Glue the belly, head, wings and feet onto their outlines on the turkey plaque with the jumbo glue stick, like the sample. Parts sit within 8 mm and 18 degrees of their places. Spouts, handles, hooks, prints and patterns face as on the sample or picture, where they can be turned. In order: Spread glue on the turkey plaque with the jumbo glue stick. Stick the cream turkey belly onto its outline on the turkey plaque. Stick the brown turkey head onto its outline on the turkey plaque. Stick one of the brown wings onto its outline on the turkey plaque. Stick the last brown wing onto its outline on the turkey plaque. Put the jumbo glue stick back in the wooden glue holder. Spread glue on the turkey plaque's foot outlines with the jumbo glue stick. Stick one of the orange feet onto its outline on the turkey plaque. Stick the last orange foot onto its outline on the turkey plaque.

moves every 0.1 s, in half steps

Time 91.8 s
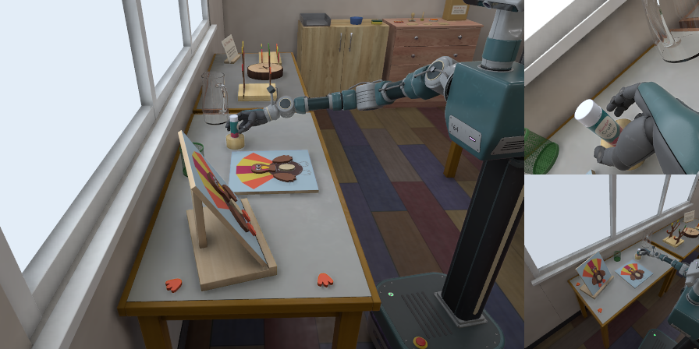C530 R473650596438540433428505570055t515512624i523581625m506582625r490541561l478539555e602620600

R498482495555484456500r500498503
R495482496560484456500r500500502l501500502
R496484494562484455500r500500502
R495488493563484458500l500500502
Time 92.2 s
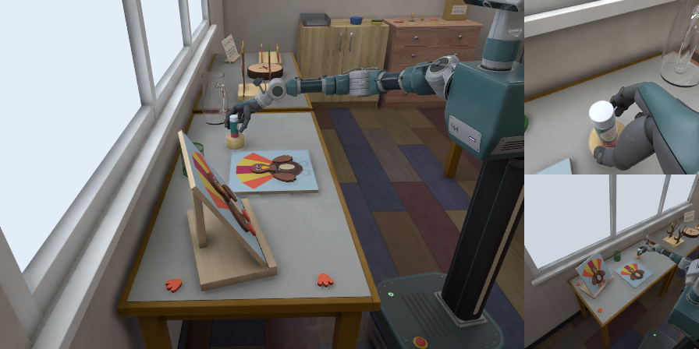C530 R473649596459575448423502563055t515511624i524582625m506582625r490540564l479539558e594609600

R494488490560484460500l500500502
R494492490556482463500
R497494492551484469500
R499496493544488475500
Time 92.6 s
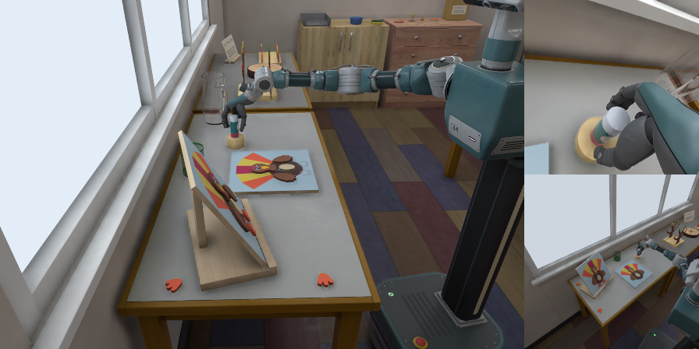C530 R472649595489598484415500553055t515511624i524582625m506582625r490540566l478539560e582605592

R501496494531492482500
R499496493521494488500
R502498496
hold
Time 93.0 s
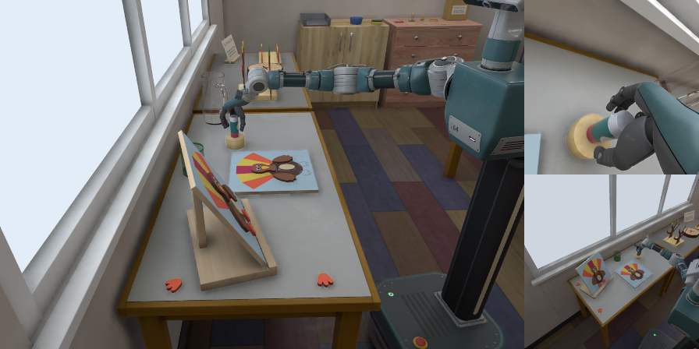C530 R472648595499600500413499550055t515511624i524582625m506582625r490540566l478539560e578603587

R503498499500500500500
hold
hold
R504508495t500506500i500495500m500496500
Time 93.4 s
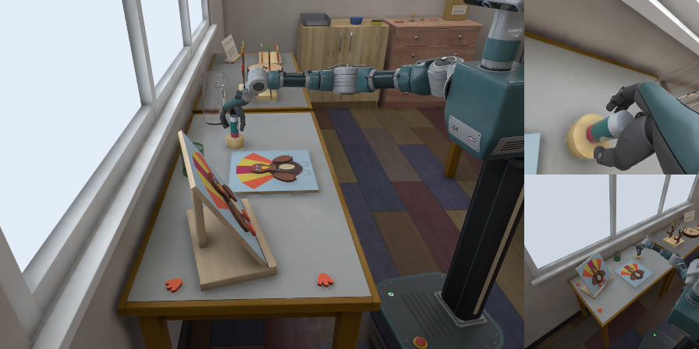C530 R472649595500600500413500549055t515511624i524582625m506582625r490540566l478539560e578603587

R504516495
R504516497i500495500m500496500
R504510497t500504500i500495500m500496500
R504504497t500504500m500496500
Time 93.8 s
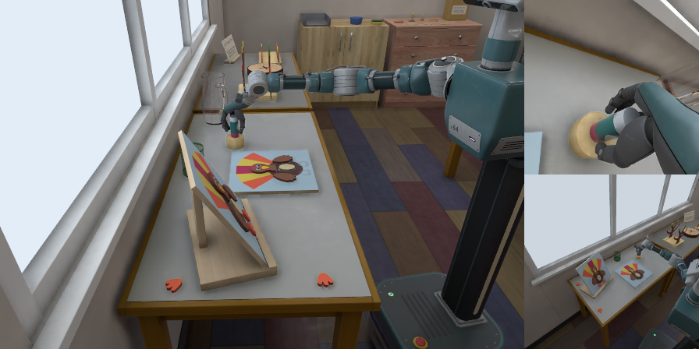C530 R472652595499600500413499549044t515518624i524575625m506577625r490540566l478539560e578604587

Ri500496500m500496500
Rt500503500i500496500m500496500
Rt500503500m500496500
Rt500503500i500496500m500496500
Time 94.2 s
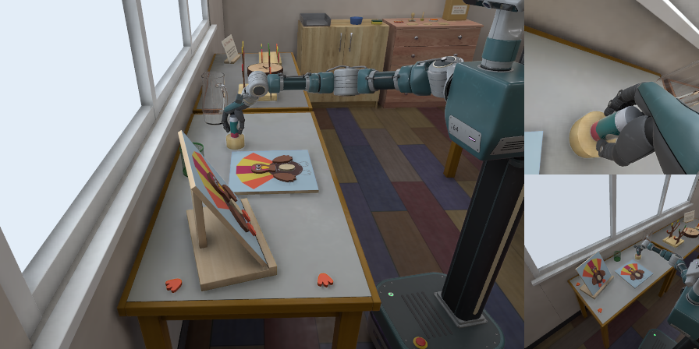C530 R472652595499600500413499549035t515521624i524570625m506571625r490540566l478539560e578605587

Rt500504500i500496500m500496500
Rt500499500m500496500
Ri500496500m500496500
Ri500496500m500496500
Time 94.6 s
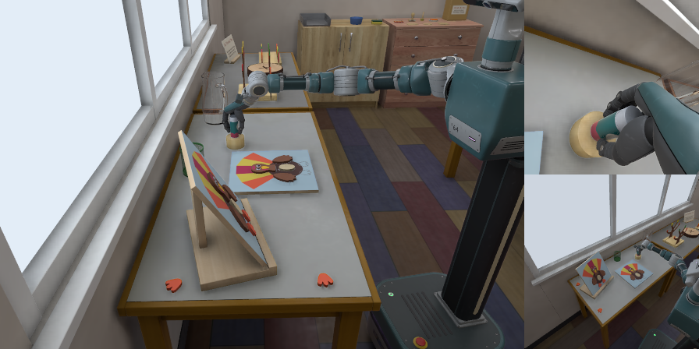C530 R472652595499600500413499549030t515521624i524566625m506566625r490540566l478539560e578605587

Ri500496500m500496500
Ri500501500m501496500
Rm501496500
Rm500496500
